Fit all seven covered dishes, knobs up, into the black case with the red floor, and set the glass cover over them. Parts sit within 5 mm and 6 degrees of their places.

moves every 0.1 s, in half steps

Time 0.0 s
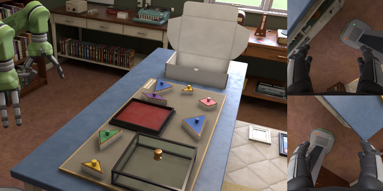C528 R400626451501600501537500407126t518426647i518574647m482574647r482426647e328591439 L403626521500600497409499458126t518574647i518426647m482426647r482574647e333592538

R497500500 L497500500
B502503498
B506509493
B513518485
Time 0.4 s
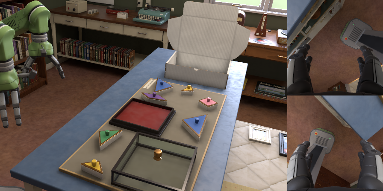C528 R400626451502600501536501407126t518426647i518574647m482574647r482426647e329591441 L404626521500600497409499459126t518574647i518426647m482426647r482574647e334592539

R503498505 L503500505 B520528477
B526537470
B531544464
B535549460
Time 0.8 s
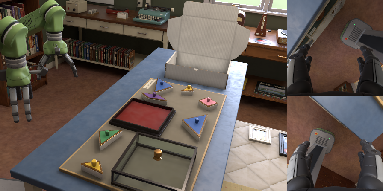C528 R408626460502600501527500404126t518426647i518574647m482574647r482426647e335591453 L419626529500600496405499468126t518574647i518426647m482426647r482574647e348592551

B539554456
B540556455
B541556453
B540555454
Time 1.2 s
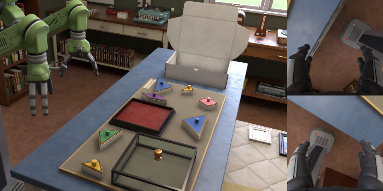C528 R421626470502600501515500401126t518426647i518574647m482574647r482426647e347591473 L440626538499600496402499481126t518574647i518426647m482426647r482574647e373592568

B539553455
B536550459
B532544464
B527538469
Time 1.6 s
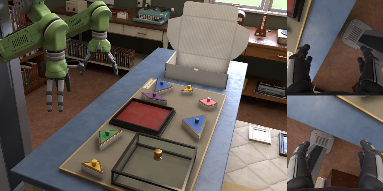C528 R433626478501600500503500400126t518426647i518574647m482574647r482426647e360591490 L460626543499600496400498492126t518574647i518426647m482426647r482574647e397592581

B521529476
B514521483
B507511491
hold
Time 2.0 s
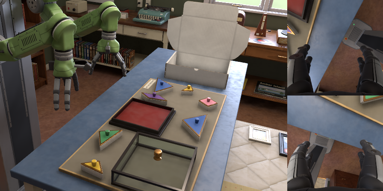C528 R438626480501600500499500400126t518426647i518574647m482574647r482426647e366591496 L468626543499600496400498496126t518574647i518426647m482426647r482574647e409592586

hold
hold
hold
hold
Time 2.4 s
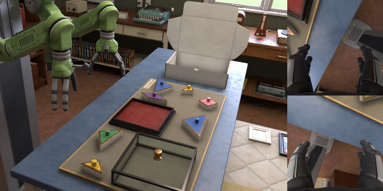C528 R437626479502600500499501400126t518426647i518574647m482574647r482426647e366591496 L466626543499600497400499496126t518574647i518426647m482426647r482574647e409592586

hold
hold
hold
hold
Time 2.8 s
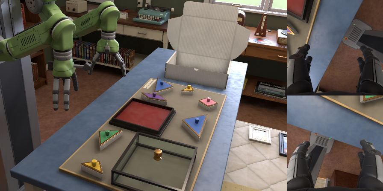C528 R437626479501600500499500400126t518426647i518574647m482574647r482426647e367591496 L467626543499600497400499496126t518574647i518426647m482426647r482574647e409592586

R509500492500504497500t500503500i500498500m500498500r500502500 L509504502504520498500t500497500i500503500m500503500r500497500
R523502486500506494500t500508500i500492500m500492500r500508500 L523512507507542495500t500492500i500509500m500509500r500491500
R538504477500510494500t500512500i500488500m500488500r500512500 L539516510510562495500t500488500i500512500m500512500r500488500e523502486
R549502471499512492500t500511500i500489500m500489500r500511500e524506494 L546516511511572496500t500489500i500511500m500511500r500489500e529506482
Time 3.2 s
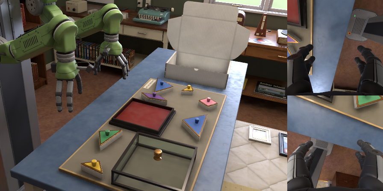C528 R443626476505600500494500400111t518436647i518564647m482564647r482436647e370593495 L473628545501600502404500528112t518564647i518436647m482436647r482564647e411592584

R553500466501514490500t500508500i500489500m500489500r500511500 L548514512514578499500t500492500i500511500m500511500r500489500e530506481
R552496461499516489500t500506500i500489500m500489500r500511500e522500493 L546512514514578499500t500494500i500511500m500511500r500489500e529504482
R549494458498516490500t500504500i500489500m500489500r500511500 L546510514514578499500t500495500i500511500m500511500r500489500e529502482
R546490456496516489500t500505500i500489500m500489500r500511500 L546508511516578500500t500495500i500511500m500511500r500489500e527498484
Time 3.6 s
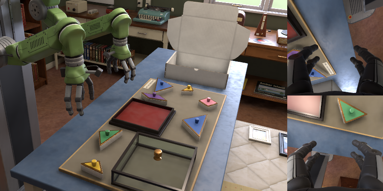C528 R454626467511599499483501401091t518444647i518551647m482551647r482449647e378592493 L483631547504599511434495575091t518556647i518449647m482449647r482551647e418592580

R545490454498516487500t500507500i500489500m500489500r500511500e522506490 L545508512516578503500t500493500i500511500m500511500r500489500e529500482
R542488452498516487500t500508500i500489500m500489500r500511500 L546504511516578506500t500492500i500511500m500511500r500489500e530498484
R539486449496516489500t500509500i500489500m500489500r500511500e519494490 L548502512518578507500t500491500i500512500m500512500r500488500e530498484
R536484446496518489500t500509500i500488500m500488500r500512500 L548500512518578507500t500491500i500512500m500512500r500488500
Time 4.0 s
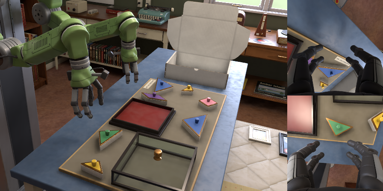C528 R463624457519598496471501404068t518454647i518538647m482538647r482462647e385591489 L493632550508598519484482597068t518546647i518462647m482462647r482538647e424592577

R530484444495518488500t500509500i500488500m500488500r500512500 L545498512518576510500t500491500i500512500m500512500r500488500
R526484443495518488500t500508500i500488500m500488500r500512500e512500489 L545498512518576510500t500492500i500511500m500511500r500489500e527492487
R520484440493518486500t500511500i500494500m500494500r500506500 L546498514519576511500t500489500i500506500m500506500r500494500e529494485
R515482439493518486500t500512499i500495499m500495499r500505499 L546498514519576514500t500488500i500504500m500504500r500496500
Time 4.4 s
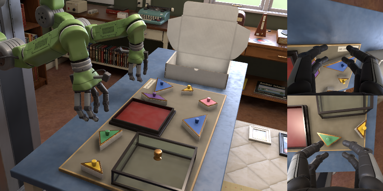C528 R469621444526596490459501409045t518466647i518527647m482527647r482473647e389590485 L503632553512596527538471588045t518534647i518473647m482473647r482527647e430590574

R510482437493518486500r500502499 L545496512521576516500t500495500
R505486436494518489500t500507498i500487496m500487496r500513496 L546496511521576516500t500493498i500513496m500513496r500487496
R501486438492518488500t500501500i500499500m500499500r500501500 L545496512520576517500t500497500i500501500m500501500r500499500
R497486442491518489500t500503500i500496500m500496500r500504500 L545496512521574518500t500494498i500507498m500507498r500493498
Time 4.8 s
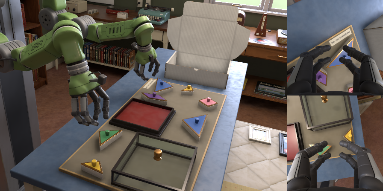C528 R470618431532593482448501415031t518473646i518520645m482520645r482480645e391590482 L514632555516593533581468550031t518527646i518480646m482480646r482520646e436586571

R494486449492516491500t500512497i500488496m500488496r500513496 L545496512523574520500t500498501i500494502m500494502r500506502
R491490458494512492500t500502501i500504501m500504501r500496501 L543498511523572520500i500496501m500496501r500504501
R490492465492510493500 L544498514523572522500
R493492475494508495500 L544498514524572524500
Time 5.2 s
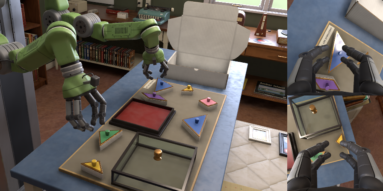C528 R469616422535590475441500420030t518476647i518522646m482522646r482478646e391591480 L523631558520590539598479498033t518525647i518476647m482476647r482524647e441582569

R495494488 L542498513524570524500
Rt500499500 L538498511521564521500
L529498509517552517500
L520498507514538515500
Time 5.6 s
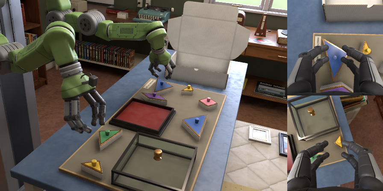C528 R469616421535590474440500420033t518475647i518525647m482525647r482475647e391591480 L531631559524587543590497456034t518525647i518476647m482476647r482524647e446579567

L512498505509520508500
L503498503
Re520544486 Le497510500
L497498500498500499500
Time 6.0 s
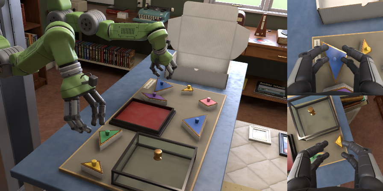C528 R469616421535590474440500420034t518475647i518525647m482525647r482475647e392595479 L532631560524587544587500451034t518525647i518476647m482476647r482524647e448579567

hold
hold
hold
L497498503
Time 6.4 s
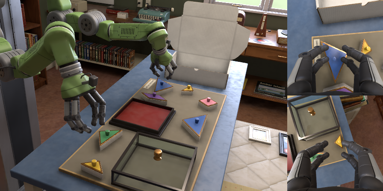C528 R469616421535590474440500420034t518475647i518525647m482525647r482475647e393597478 L532631560524587543587500451034t518525647i518476647m482476647r482524647e447579567

R496498502 L496498505
R496496502 L496498505
R497496503
hold
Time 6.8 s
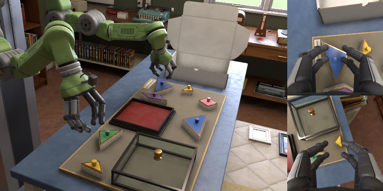C528 R469615421535590474440500420034t518475647i518525647m482525647r482475647e393597478 L532631560524587543587500451034t518525647i518476647m482476647r482524647e447579567

hold
hold
L496516499t500494500i500505500m500505500r500495500
L495532496t500488500i500511500m500511500r500489500
L495540496t500495498i500507498m500507498r500493498
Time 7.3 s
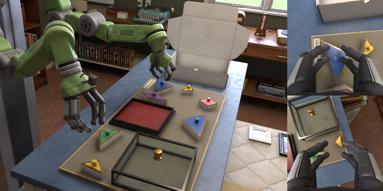C528 R469615421535590474440500420034t518475647i518525647m482525647r482475647e393597478 L531634560524587543587500451024t518520647i518479647m482479647r482521647e447581567

L497534497t500486494i500521492m500521492r500479492
L497520500t500497500i500503500m500503500r500497500
L497506500498500499500t500495499i500507498m500507498r500493498
Lt500489495i500515492m500522490r500479490
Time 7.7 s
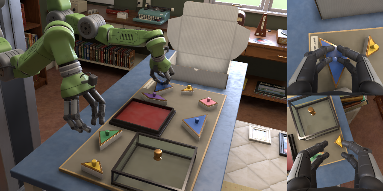C528 R469615421535590474440500420034t518475647i518525647m482525647r482475647e393597478 L531639559525587543587500451005t518511645i518490644m482486645r482514645e447583567

Lt500478487i500530480m500535478r500465478
Lt500502500i500503500m500510498r500490498
Lt500514504i500485506m500515493r500485493
hold
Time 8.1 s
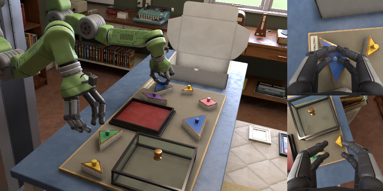C528 R469615421535590474440500420034t518475647i518525647m482525647r482475647e393597478 L531639559525587543587499451000t518511644i518495643m482487645r482513645e447583567

L497500503m500516492r500484492
Li500491502
Li500495500
hold
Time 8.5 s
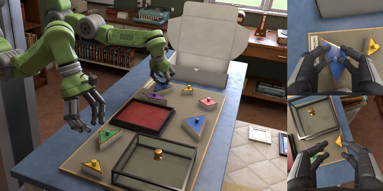C528 R469615421535590474440500420034t518475647i518525647m482525647r482475647e393597478 L531639559525587543587500451025t518521646i518480647m482488645r482513645e447583567

Lm500515493
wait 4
L500500500
hold
hold
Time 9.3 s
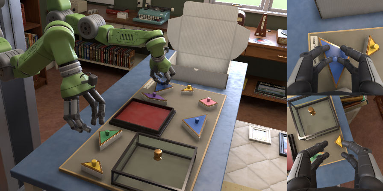C528 R469615421535590474440500420034t518475647i518525647m482525647r482475647e393597478 L531639559525587543587500451026t518521646i518479646m482488645r482513645e447583567

hold
L497480500
L497460497500504500500
L495446485500518500500
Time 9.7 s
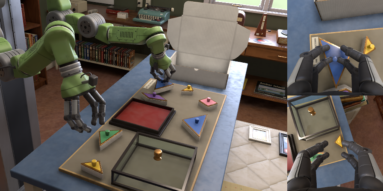C528 R469615421535590474440500420034t518475647i518525647m482525647r482475647e393597478 L531634558526587543586500449026t518521646i518479646m482488645r482513645e446582567

L491448471500534500500
L487456460500546500500
L487468454500550500500
L485480450500552500500
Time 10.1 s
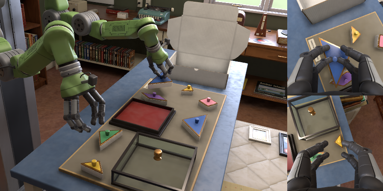C528 R469615421535590474440500420034t518475647i518525647m482525647r482475647e393597478 L529627549538587532565500424026t518521646i518479646m482488645r482513645e440580568

L485486447500552500500
L483490446500552500500
L485490447498552499500
L483494446498554499500
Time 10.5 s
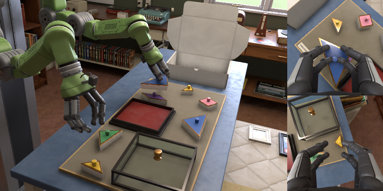C528 R469615421535590474440500420034t518475647i518525647m482525647r482475647e393597478 L527625537548586516532500405026t518521646i518479646m482488645r482513645e434582569

L483496446500552500500
L483498446500552500500
L483498446500552500500
L483498446497554500500
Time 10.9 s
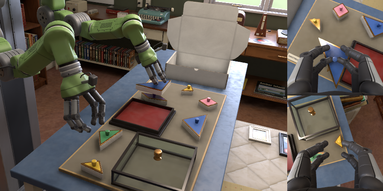C528 R469615421535590474440500420034t518475647i518525647m482525647r482475647e393597478 L524625525550586498495501400026t518521646i518479646m482488645r482513645e430583571

L482498445499554502500
L482500445500552500500
L481500446498552499500
L482504447497552500500
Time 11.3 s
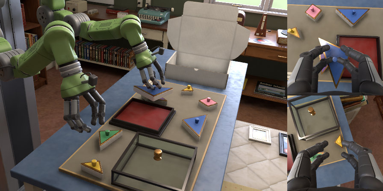C528 R469615421535590474440500420034t518475647i518525647m482525647r482475647e393597478 L520625513546586479458500409026t518521646i518479646m482488645r482513645e429583571

L482504450499550502500
L485508456500546500500
L486512464500538500500
L490518475499526502500
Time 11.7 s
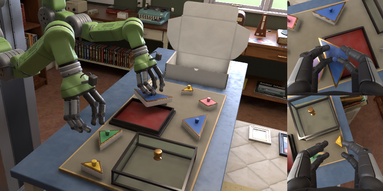C528 R469615421535590474440500420034t518475647i518525647m482525647r482475647e393597478 L517628504537587467433501425026t518521646i518479646m482488645r482513645e431583569

L492522485497516500500
hold
L496506502
hold
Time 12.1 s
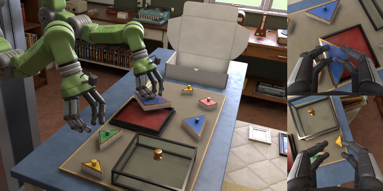C528 R469615421535590474440500420034t518475647i518525647m482525647r482475647e393597478 L517631502536586464430500429026t518521646i518479646m482488645r482513645e432585569

hold
L499496502
L499498502500500497500
L499500502500498497500
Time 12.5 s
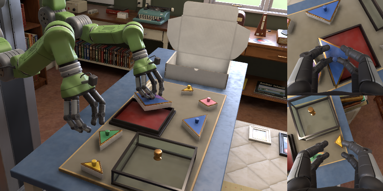C528 R469615421535590474440500420034t518475647i518525647m482525647r482475647e393597478 L517631502537586464430500429026t518521646i518479646m482488645r482513645e431585569

Re501498498 L499504502e500516500
Re501496498 L499506502e501520498
L497510503
L499506502
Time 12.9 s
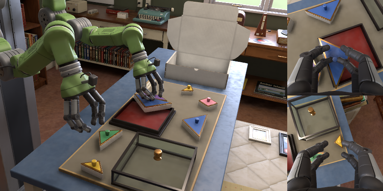C528 R469615421535590474440500420034t518475647i518525647m482525647r482475647e393597478 L517633502537586465430500428026t518521646i518479646m482488645r482513645e431588569

L499510502
L499508502
L497508503
L497506503
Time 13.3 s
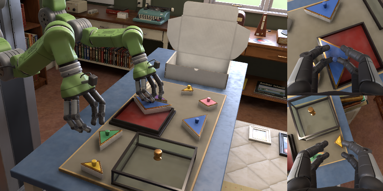C528 R469615421535590474440500420034t518475647i518525647m482525647r482475647e393597478 L517635502537586465430500428026t518521646i518479646m482488645r482513645e431589569

L497504503
L499500502
hold
hold
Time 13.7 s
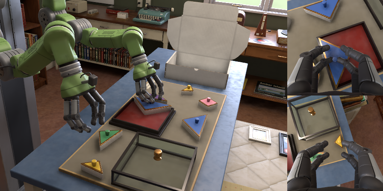C528 R469615421535590474440500420034t518475647i518525647m482525647r482475647e393597478 L517636502537586465430500428026t518521646i518479646m482488645r482513645e431589569

L499500502m500512495r500488495
Lm500504498r500496498
L497500503m500499500r500501500
Lt500502500i500498500m500499500r500501500
L497498503t500503500i500497500m500498500r500502500
L497492503t500504500i500496500m500498500r500502500
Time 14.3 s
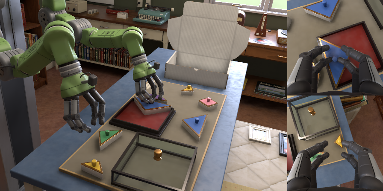C528 R469615421535590474440500420034t518475647i518525647m482525647r482475647e393597478 L517636502537586465430500428030t518523647i518477646m482485645r482515645e431589569

L499476510500498500500t500503500m500497500r500503500
L504460522500492500500t500501500i500499500m500494500r500506500
L511462552500482500500m500493501r500507501
L517476578500476500500m500493501r500506501
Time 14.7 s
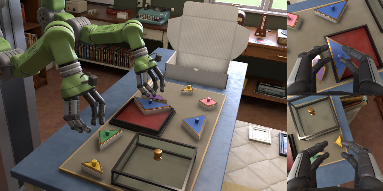C528 R469615421535590474440500420034t518475647i518525647m482525647r482475647e393597478 L519629509540586468437500423034t518525647i518475646m482479646r482521645e430587571

L519492588500472500500r500504501
L519504582500474500500m500497501r500503501
L513518559500482500500
L507524535500488500500
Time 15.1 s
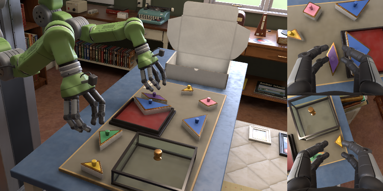C528 R469615421535590474440500420034t518475647i518525647m482525647r482475647e393597478 L522631524544586474449500414034t518525647i518475646m482475647r482524647e427589576

L501518514
hold
hold
hold
L497512503t500495500i500505500m500506500r500494500
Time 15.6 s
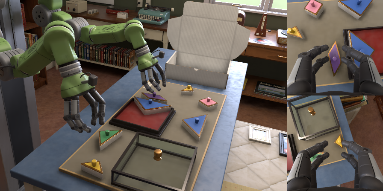C528 R469615421535590474440500420034t518475647i518525647m482525647r482475647e393597478 L523633525545586475451500413034t518525647i518475646m482475647r482525647e427590576

L499526502t500489500i500511500m500511500r500489500
L499532502t500492500i500508500m500508500r500492500
L499524502t500492497i500511496m500512496r500488496
L497514503t500498500i500501500m500502500r500498500
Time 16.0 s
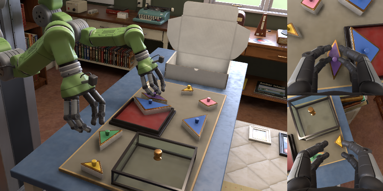C528 R469615421535590474440500420034t518475647i518525647m482525647r482475647e393597478 L523638525545586475451500413016t518516647i518483646m482484647r482516647e426592577

Lt500498499i500503499m500504499r500496499
Lt500488495i500516493m500518492r500482492
Lt500478488i500532482m500533481r500467481
Lt500478487i500532480m500536477r500464477
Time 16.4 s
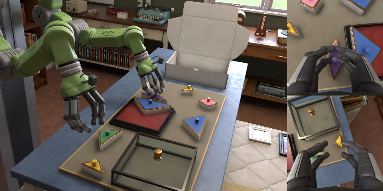C528 R469615421535590474440500420034t518475647i518525647m482525647r482475647e393597478 L522639525545586475451500413000t518506642i518495641m482488645r482512645e426592577

Lt500504501i500501501m500510498r500490498
Lt500515504i500485505m500515493r500485493
hold
Li500486504
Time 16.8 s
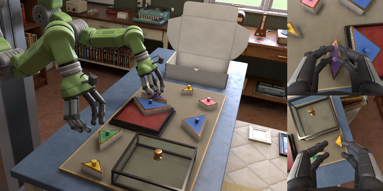C528 R469615421535590474440500420034t518475647i518525647m482525647r482475647e393597478 L522639525545586475451500413015t518518645i518487645m482487646r482513646e426592577

Li500492502
hold
hold
hold
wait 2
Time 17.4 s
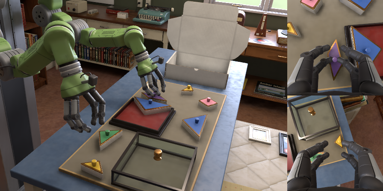C528 R469615421535590474440500420034t518475647i518525647m482525647r482475647e393597478 L522639525545586475451500413026t518521646i518479647m482487645r482513645e426592577

L497478500
L497456497
L496432483500502500500
L490426462500504500500
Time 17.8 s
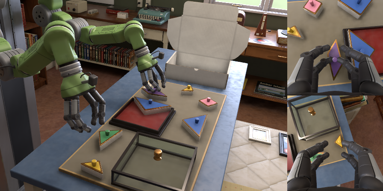C528 R469615421535590474440500420034t518475647i518525647m482525647r482475647e393597478 L522632524545586475450500413026t518521646i518479647m482487645r482513645e427590576

L485432434500506500500
L480450414500508500500
L476472402499508502500
L476484397499508502500
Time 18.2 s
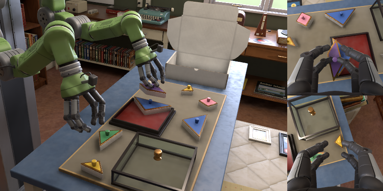C528 R469615421535590474440500420034t518475647i518525647m482525647r482475647e393597478 L519621507543586473446500416026t518521646i518479647m482487645r482513645e431585569

L476494397500510500500
L476498397498510499500
L473506400497508500500
L475512404497508500500
